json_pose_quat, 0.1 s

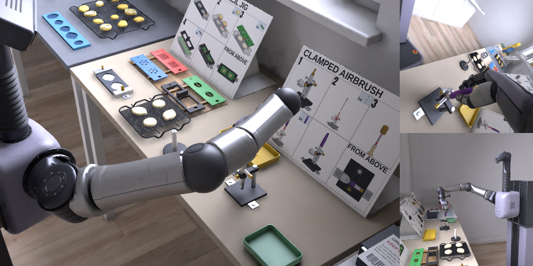R 516 -220 155, 0 -1 -100, -5 100 -1, 8, tips 13 29 104, 20 49 105, 6 50 106, -8 34 51. Base. Camera -240 -892 972, 53 59 -61, 74 -68 -1
{"arm": {"position": [0.516, -0.220, 0.155], "rotation": [0.000, -0.027, 1.000, -0.005], "gripper": 0.008, "thumb": [0.013, 0.029, 0.104], "index": [0.020, 0.049, 0.105], "middle": [0.006, 0.050, 0.106], "ring": [-0.008, 0.034, 0.051]}, "base": [0.000, 0.000, 0.000]}

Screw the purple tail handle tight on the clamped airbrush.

{"arm": {"position": [0.515, -0.219, 0.154], "rotation": [0.000, 0.255, 0.967, -0.002], "gripper": 0.000, "thumb": [0.014, 0.043, 0.100], "index": [0.019, 0.045, 0.104], "middle": [0.005, 0.043, 0.103], "ring": [-0.008, 0.034, 0.049]}}
